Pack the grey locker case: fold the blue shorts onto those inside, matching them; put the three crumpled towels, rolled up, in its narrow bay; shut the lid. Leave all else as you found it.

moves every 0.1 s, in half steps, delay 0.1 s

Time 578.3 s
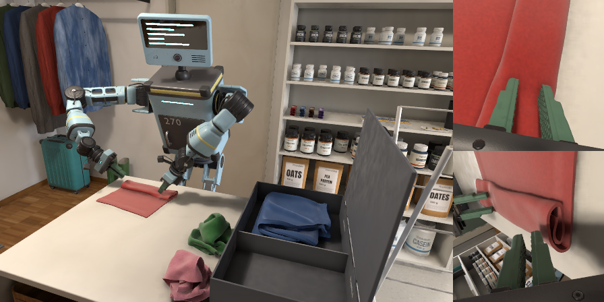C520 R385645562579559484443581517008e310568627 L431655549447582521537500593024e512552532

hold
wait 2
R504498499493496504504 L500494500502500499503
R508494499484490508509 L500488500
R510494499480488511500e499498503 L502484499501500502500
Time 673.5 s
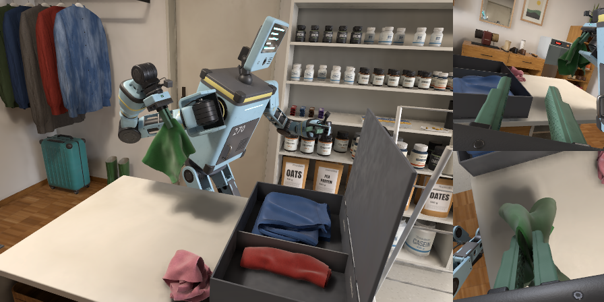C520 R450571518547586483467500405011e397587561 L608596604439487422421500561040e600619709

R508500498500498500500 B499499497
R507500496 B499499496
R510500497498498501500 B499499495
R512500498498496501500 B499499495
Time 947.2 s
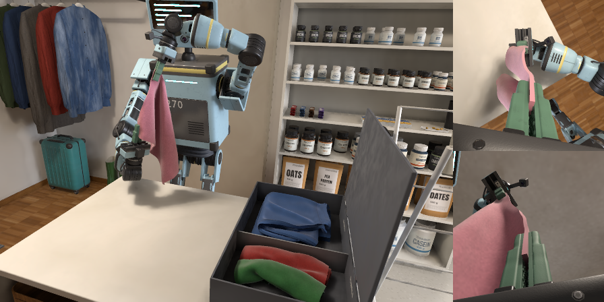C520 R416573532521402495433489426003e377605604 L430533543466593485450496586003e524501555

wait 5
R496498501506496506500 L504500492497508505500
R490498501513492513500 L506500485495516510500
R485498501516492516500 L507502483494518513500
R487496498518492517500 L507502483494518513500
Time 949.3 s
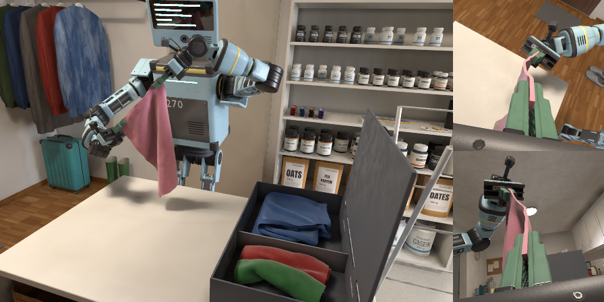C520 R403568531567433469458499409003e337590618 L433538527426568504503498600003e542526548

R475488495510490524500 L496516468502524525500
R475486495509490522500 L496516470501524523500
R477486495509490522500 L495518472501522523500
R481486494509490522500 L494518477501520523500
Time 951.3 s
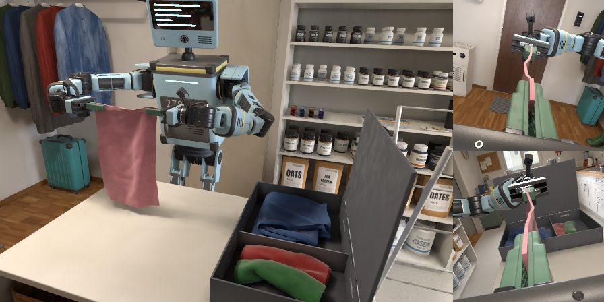C520 R388555524595500469469500405003e324548617 L429556510405500531531500595003e536571546

hold
hold
hold
R502506499 L498504501
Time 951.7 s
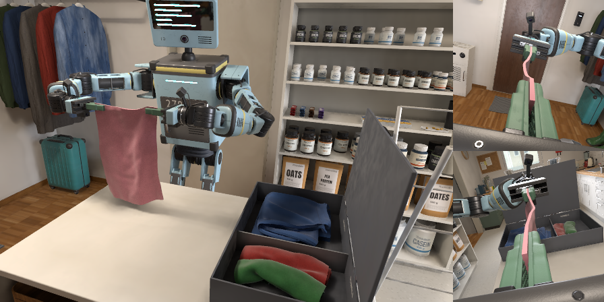C520 R388555524595500469469500405003e324548617 L429556510405500531531500595003e536571546

R501526497502500499500e495550497 L497524497502502499500e492532496
R498548494504500499500e486598496 L498548494504502499500e491570490
R496564495e484622495 L496564495e496590489
R497548499500500500500e489616497 L500550500e499586490
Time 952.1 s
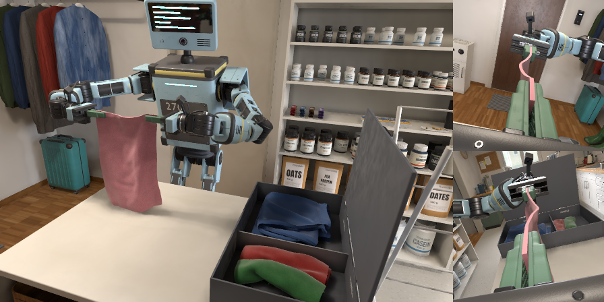C520 R388564523595500469469503405003e323559617 L429564509405500531531497595003e535578545

R499534503e493596498 L503534503e497572490
R502530506498498501500e496586495 L502530506e497566490
R503522503e498582492 L502522506498502501500e496560489
R503514501498500501500e501578489 L501512504e494556487
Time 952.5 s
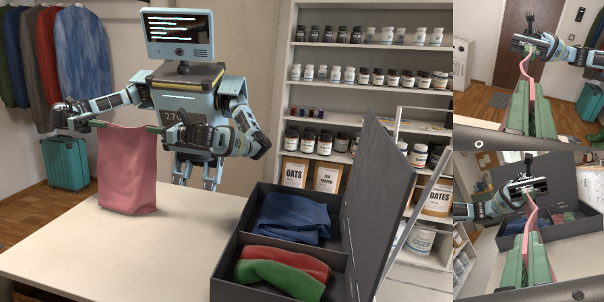C520 R388573523595500469469502405003e321582616 L429573510405500531531498595003e534595543

R501498502496500501500e506556492 L501498504496502501500e491536492
Re507524496
R501494502
hold
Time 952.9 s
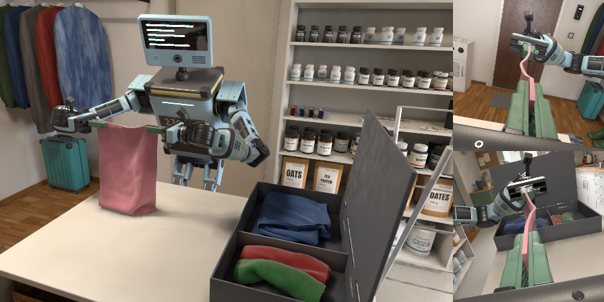C520 R388572524595500469469500405003e321593614 L429572510405500532532501595003e533603541

hold
hold
hold
hold
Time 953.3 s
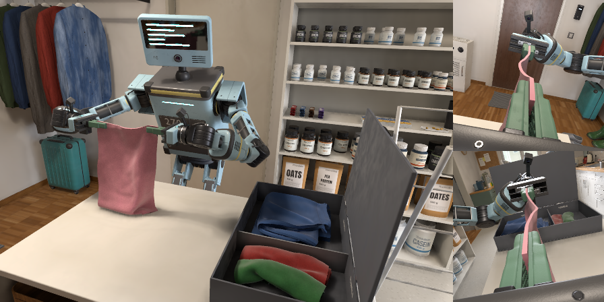C520 R388573523595500469469500405003e321593614 L429573510405500532532500595003e533603541

hold
hold
hold
L500500500
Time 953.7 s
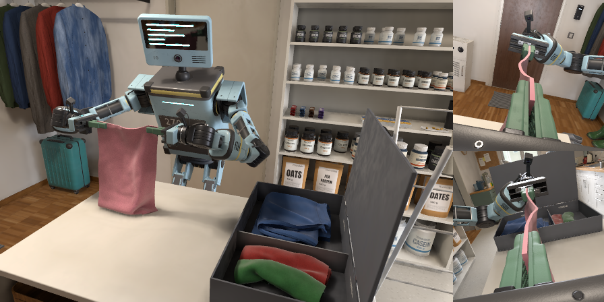C520 R388573523595500469469500405003e321593614 L429573510405500532532500595003e533603541

hold
hold
hold
hold
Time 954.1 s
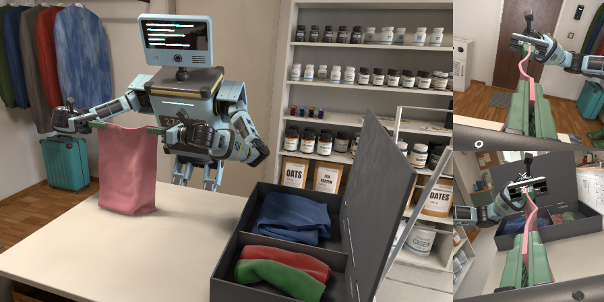C520 R388573523595500469469500405003e321593614 L429573510405500532532500595003e533603541

hold
hold
hold
hold
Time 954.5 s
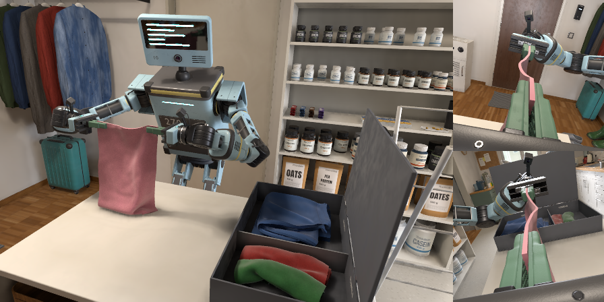C520 R388573523595500469469500405003e321593614 L429573510405500532532500595003e533603541

hold
hold
R497492499513500496500 L501492497516498497500
R495484497528500489500 L501482496529498493500
R494480496532500487500 L500478494533500491500
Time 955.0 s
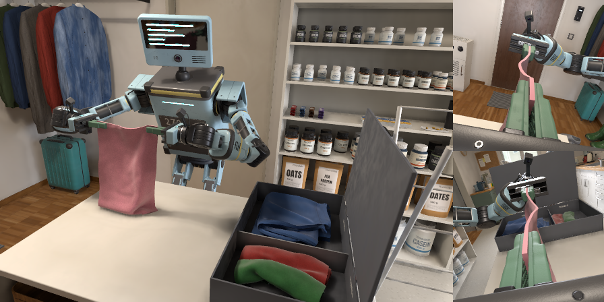C520 R388572523595500469469504405003e321593614 L429572510405500531531495595003e533602541

R496482493532500489500 L498480494533502491500
R498482492532500489500 L498484492535502491500
R498484492532500487500 L499484492533500491500
R498486492532500487500 L499486492533500491500
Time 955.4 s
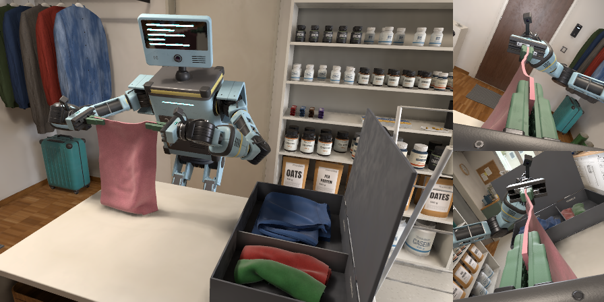C520 R387568522595500469471530409003e321589613 L429568508405499531530470591003e533599539

R498488492532500487500 L498488492533500491500
R498494492532500489500 L498492492533500491500
R498496492532500489500 L497498490532500489500
R498498492532500487500 L497498490532502489500
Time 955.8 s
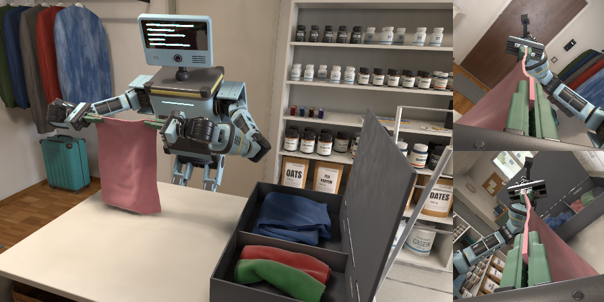C520 R386566520595498469475553419003e321587612 L428565507405498530527447580003e533596538

R497500490532500487500 L497500490533502491500
R496500489532500489500 L497502490533500491500
R496502489532500489500 L499500490533500491500
R497500490532500487500 L498500488533500491500
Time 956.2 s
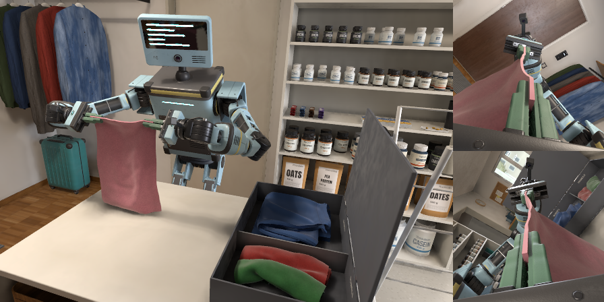C520 R386565518595498469481573434003e321585610 L428565505405497531523427564003e533594537

R497500490532500487500 L496502489533502491500
R496502489532500487500 L496500489533502491500
R496502487532500487500 L496502489533502491500
R496502489532498489500e501484491 L496500489533502491500
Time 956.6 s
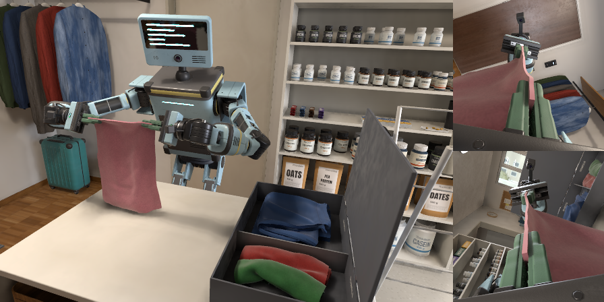C520 R385565516595496469488588454003e322584609 L427566502405496530517412544003e532592536

R496500489532498489500 L496502489533502491500
R496502489532500487500 L496500489533502491500
R496502489532500487500 L496500489533500491500
R496502489532498487500 L496502489533502491500
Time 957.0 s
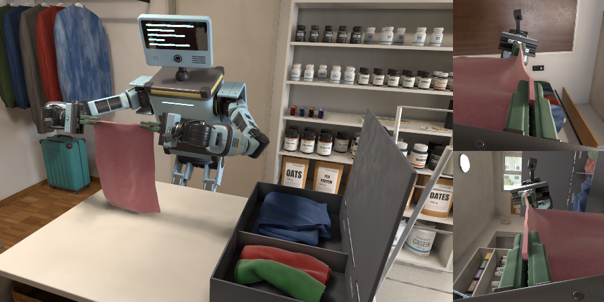C520 R384566513595495469497597476003e322581607 L426566500405495531512403520003e530590535

R496502489532498489500 L496502487533502491500
R496502489532498489500 L496502489533502491500
R496500489532498487500 L497502490533502491500
R497502490532498487500 L496502489533502491500
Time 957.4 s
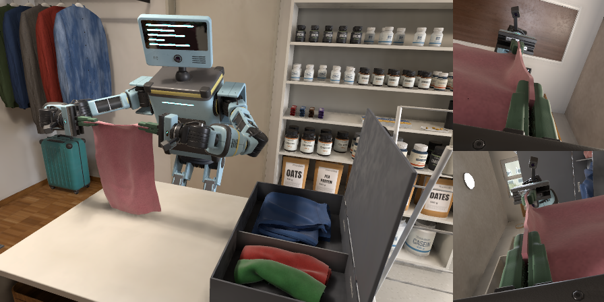C520 R383566511595495469506600500003e323580605 L425566497405494530505400496003e529588535

R497502490532500487500 L496502489533502491500
R497502490532500489500 L497502490533502491500
R497502490532498489500 L497502490533502491500
R497502490532498487500 L499502490533502491500
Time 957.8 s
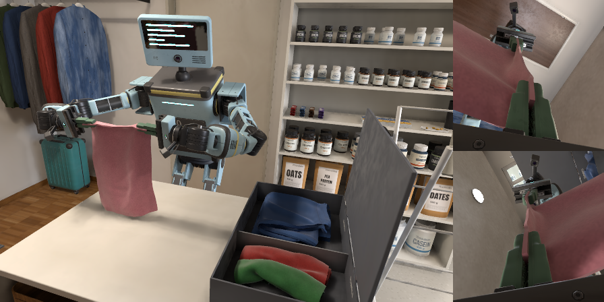C520 R383567509595494469514596524003e324579603 L425567495405493530498404471003e528587534

R497504490532498487500 L498502492533504491500
R498502492532498489500 L498502492531504492500
R498502494532498489500 L498504492530502490500
R498504494532498489500 L498504492532502489500
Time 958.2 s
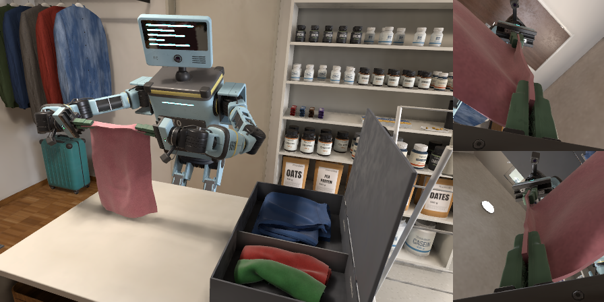C520 R382567507595493469522586547003e326577602 L424567493405492531491414449003e526585533

R498504492532498487500 L498502494535504491500
R498504492532498487500 L498502494533504491500
R498506492532496489500 L498504492533502491500
R498504494532496489500e506486492 L498506492532502489500
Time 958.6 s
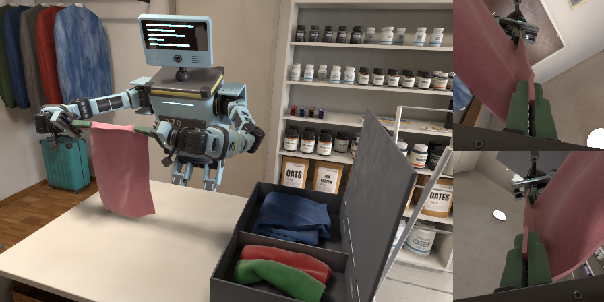C520 R382568505595492469528570566003e326577600 L424568492405492531483431430003e525584533

R498504494532498489500 L498506492532504489500
R498504492532498489500 L498504492533504491500
R498508492534498489500 L498506492533502491500
R498506492532498489500 L498506494531502492500
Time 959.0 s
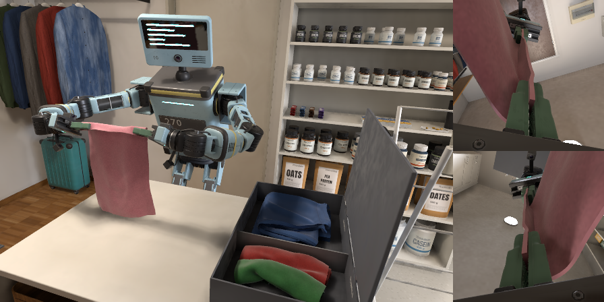C520 R381569504595492469531549581003e328574599 L423569490405492531477451416003e524583532

R498506494532498489500 L498506494530504490500
R498506494532498489500 L498506494532504489500
R498508494532498487500 L498508494533502491500
R500508494532496487500 L498510492533502491500
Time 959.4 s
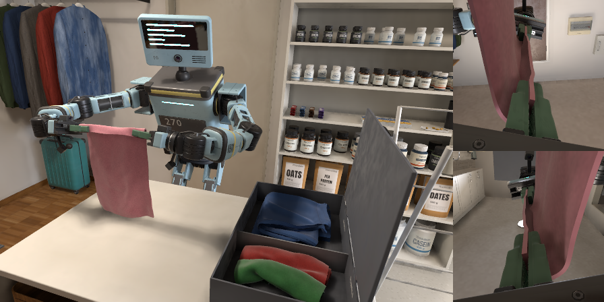C520 R381570502595492469532525591003e329574598 L423570489405492531472475407003e523581532

R500508494532496489500 L498508494533504491500
R498508494532498489500 L498506494532504489500
R496510495532498489500 L498508494532504489500
R498510494532498489500 L498510494533504491500
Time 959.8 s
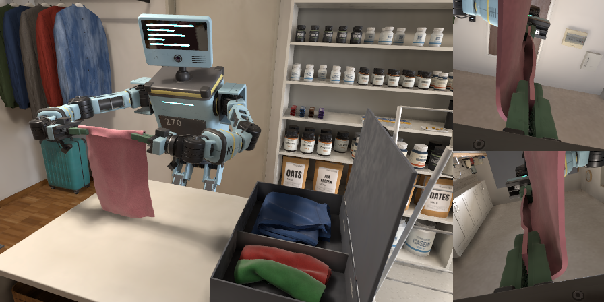C520 R380572501595491469531500595003e330574596 L422572487405491530470500405003e522581532

R500510494532498489500 L498512494533502491500
R499510496532496489500 L499510496533502491500
R499510496532496487500 L499510496533504491500
R499510496532498487500 L499512496532504489500
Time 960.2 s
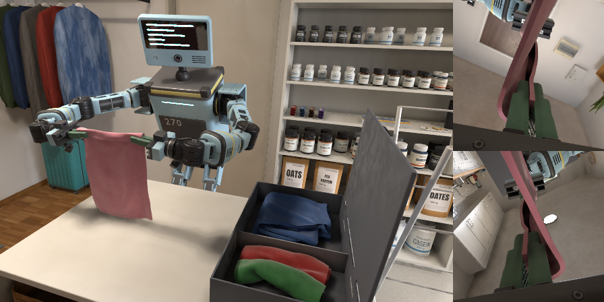C520 R380574500595491469528475593003e332574595 L422574486405490530469526409003e521581531

R499514496532498489500 L497512497532504489500
R499512496532496489500 L499512496533504491500
R501512497532496489500 L499512496533504491500
R501514497532498489500 L499512496533504491500
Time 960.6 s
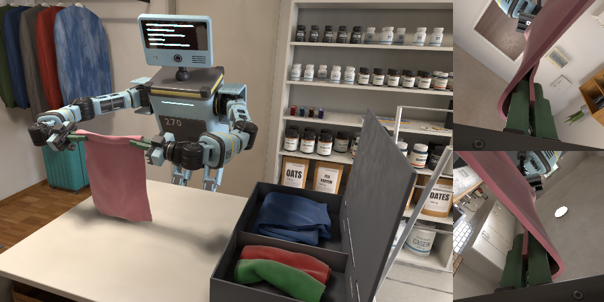C520 R380577499595490469522451584003e333574593 L421577486405490530469549419003e519581531

R499514498532498489500 L499512498533504491500
R497514499532496487500 L499514498531504492500e498494501
R499514498532496487500 L499514498531504492500
R501514497532496489500 L499514498532504489500
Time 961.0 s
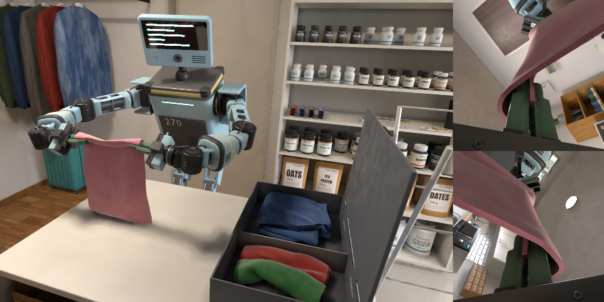C520 R380580499595490469515430570003e334575593 L421580485405489531471570434003e518580531

R502514499532496489500 L498516501532504489500
R501518502530498488500 L499518503533504491500
R499524503532498487500 L501524502534504493500
R501528502532496487500 L501528502534504493500
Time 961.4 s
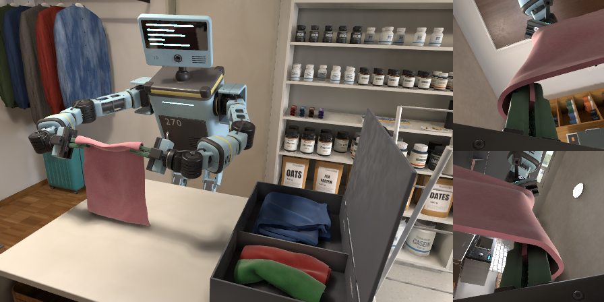C520 R380583499594489469507415552003e335577592 L421583485405489531475585454003e517581531

R503532503532496487500e505508496 L501530502534504493500
R502534506532496487500 L501534504533504491500
R502532506532496487500 L502536506533504491500
R502534506532496487500 L502534508532504494500
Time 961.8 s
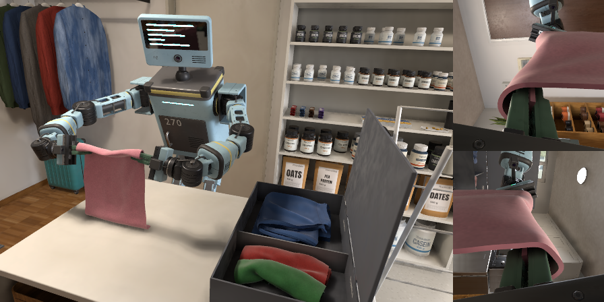C520 R380590499594488469497405530003e335579592 L421590486406487530480595478003e517584532

R503534510532496487500 L503534510532506494500
R506532517530494488500 L505532515533506491500
R508528525530494490500 L506528523532504489500
R512522536529496493500 L511524534528504489500
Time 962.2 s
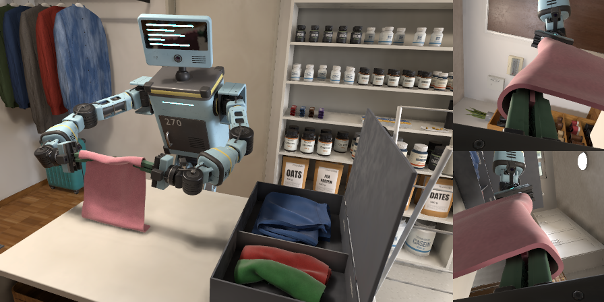C520 R381597502594486469488401507003e335582593 L422597488406485530485599502003e518587532

R514516542525498494500 L514518542522504491500
R507508529 L509510529513502496500
R503504510504498499500
L500500500
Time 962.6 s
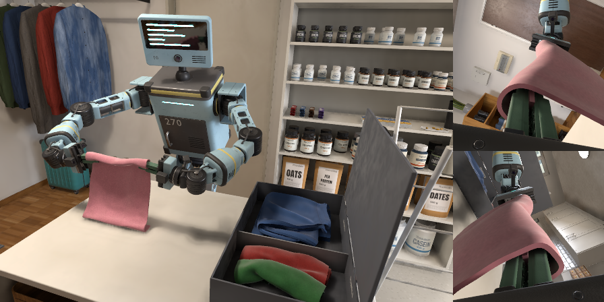C520 R383601509594487469483402490003e329582599 L424601495405487530492598518003e526588534

hold
hold
hold
hold
